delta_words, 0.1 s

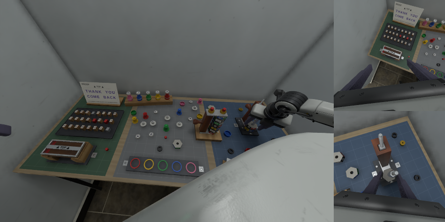R 467 498 347, 21 93 30, 83 -1 -56, 55. L -442 220 109, -16 93 34, 91 0 42, 128. Base. Head -25 48. Camera 1358, 0 74 67, 100 0 0

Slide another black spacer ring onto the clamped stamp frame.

R left 19 up 30 near 22 ccw 4 L right 0 B500500500 E500500
